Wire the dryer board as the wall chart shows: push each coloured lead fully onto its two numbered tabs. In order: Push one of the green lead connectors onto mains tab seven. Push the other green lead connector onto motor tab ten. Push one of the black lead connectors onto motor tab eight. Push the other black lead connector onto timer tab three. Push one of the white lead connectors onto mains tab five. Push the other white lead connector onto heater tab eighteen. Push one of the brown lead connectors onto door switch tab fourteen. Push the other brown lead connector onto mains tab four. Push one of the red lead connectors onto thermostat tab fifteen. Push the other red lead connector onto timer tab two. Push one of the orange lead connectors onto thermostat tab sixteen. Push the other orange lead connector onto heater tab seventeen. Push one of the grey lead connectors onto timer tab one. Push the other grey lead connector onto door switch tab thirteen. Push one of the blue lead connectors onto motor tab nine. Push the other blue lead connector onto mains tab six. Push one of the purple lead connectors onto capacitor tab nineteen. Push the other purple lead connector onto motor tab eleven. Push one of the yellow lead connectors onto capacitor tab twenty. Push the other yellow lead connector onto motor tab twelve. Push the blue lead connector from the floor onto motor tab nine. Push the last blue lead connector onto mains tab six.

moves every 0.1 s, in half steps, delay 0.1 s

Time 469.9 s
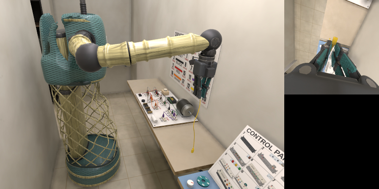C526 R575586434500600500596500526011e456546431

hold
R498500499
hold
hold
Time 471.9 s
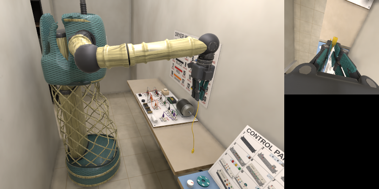C526 R574591437500600500597500526011e455547430

R483576560496500498500
R480576572494500498500
R477572584493500497500
R475572589490500498500
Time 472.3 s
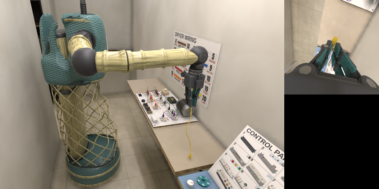C526 R570607450501600496596500526011e452551429

R477568590490500498500e503522499
R477568588488500497500
R476572587485500496500
R474574585475500492500
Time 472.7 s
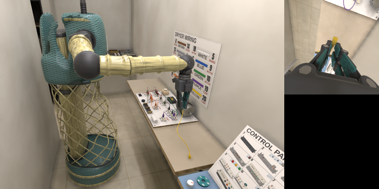C526 R565622469503599486597500526011e453554429

R474572580467500490500
R476572577459500489500
R478574576455500487500
R478574577454500487500
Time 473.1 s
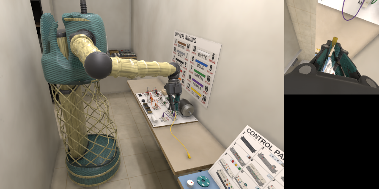C526 R560639487511591460596500526011e463557433

R478572582454500487500
R479572578461500490500e602540568
R482572568472500494500e585550565
R485566550484500497500
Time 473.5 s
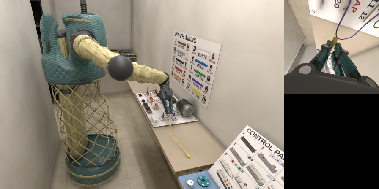C526 R555655503518574435596500526011e484563445

R489554535
R492538523
R496522515
R497510507
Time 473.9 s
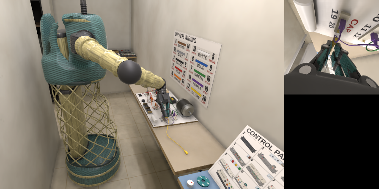C526 R553665510519570431596500526011e494570454

hold
hold
hold
hold
hold
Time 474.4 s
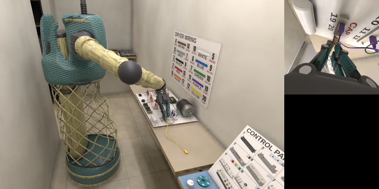C526 R553666511519571432596500527011e495571454

R500500500
R500500496
hold
hold
R499498502
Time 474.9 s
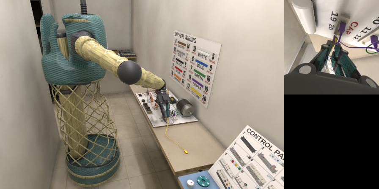C526 R553666510518571432596500527011e494571454

R496484498
R492470494
R485464489
R478470486
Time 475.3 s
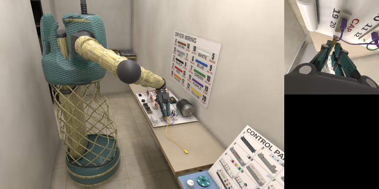C526 R553663509519571432596500527011e493569453

R476488485
R476510485
R486524492e490516493
R496528498
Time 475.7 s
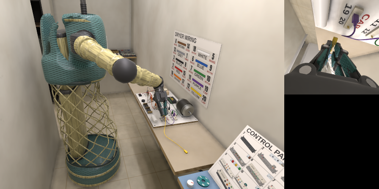C526 R548660506519571432596500527011e488567449

R506524507
R514520513
R522512516
R523506517
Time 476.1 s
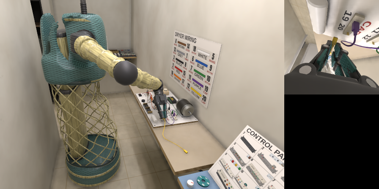C526 R549666507518571432596500526011e490570451

R523500517
R520498515
R509496508
R499496502
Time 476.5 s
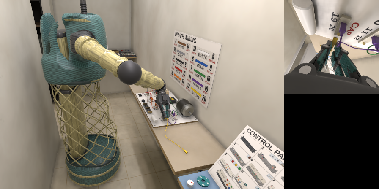C526 R553667510518571432596501526011e494571454

hold
hold
hold
R501502503
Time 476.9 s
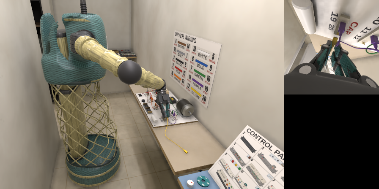C526 R553666510519571432596500527011e494571454

R500506504501500498500
R500508504
R499506506
R499504508
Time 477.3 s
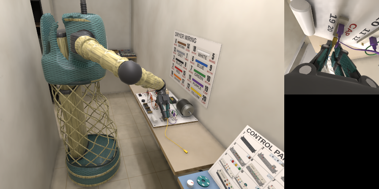C526 R554668511519571432596500526011e495571455

R497502507
R495500511
R496498514
R495498517
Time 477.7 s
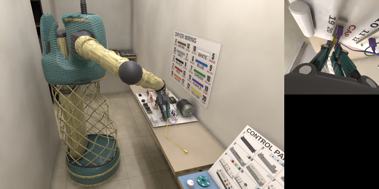C526 R553668511519570431597499526011e495571455

R495498517
R495498517
R496500515
R496502514
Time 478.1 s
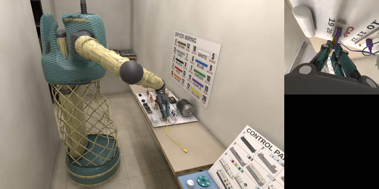C526 R553667513519570431596499526012e497571456

R494502513e498510499
hold
hold
R498502506502500501507
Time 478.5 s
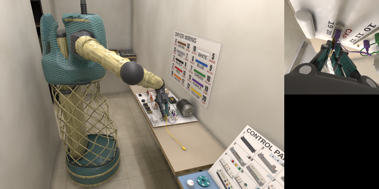C526 R552667515519570431596499526012e497573457

hold
hold
R498502504
hold
